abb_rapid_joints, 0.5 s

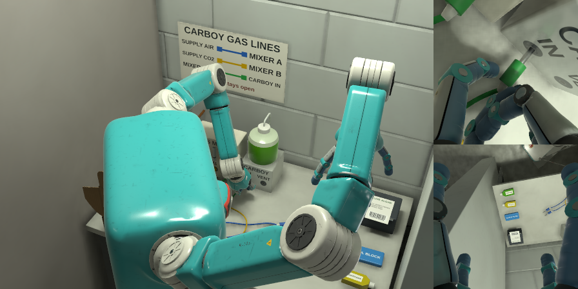R joints 127 63 -75 86 131 -116 -28, 363 -211 708, 0 0 -100, 0 100 0, 126, tips 0 -73 123, 72 0 123, 0 72 123, -72 0 123. L joints 49 67 -114 107 18 -60 -28, 303 486 41, 28 42 -86, 48 72 50, 0, tips 0 -23 80, 18 0 123, 0 6 96, -18 0 123. Torso joints 629. Base. Camera -12 -948 1426, 12 77 -63, 99 -16 -2
T_ROB_R: MoveAbsJ [127.0,62.5,-75.0,86.2,130.7,-115.6,-28.4], vmax, fine, tool0;
T_ROB_R: g_MoveTo 126.1;
T_ROB_R: Set_thumb [0.0,-72.6,123.2];
T_ROB_R: Set_index [72.4,0.0,123.3];
T_ROB_R: Set_middle [0.0,72.4,123.3];
T_ROB_R: Set_ring [-72.4,0.0,123.3];
T_ROB_L: MoveAbsJ [49.4,67.5,-114.3,106.9,17.8,-59.9,-28.1], vmax, fine, tool0;
T_ROB_L: g_MoveTo 0.0;
T_ROB_L: Set_thumb [0.0,-23.1,79.5];
T_ROB_L: Set_index [18.1,0.0,123.2];
T_ROB_L: Set_middle [0.0,6.3,96.1];
T_ROB_L: Set_ring [-18.3,0.0,123.0];
Set_torso [628.7];
Set_base [0.0,0.0,0.0];

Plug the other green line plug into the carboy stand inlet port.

T_ROB_L: MoveAbsJ [48.9,66.8,-114.1,107.5,17.1,-61.4,-27.3], vmax, fine, tool0;
T_ROB_L: Set_thumb [0.0,-23.3,85.0];
T_ROB_L: Set_index [10.1,0.0,123.3];
T_ROB_L: Set_middle [0.0,14.1,83.9];
T_ROB_L: Set_ring [-10.3,0.0,123.0];
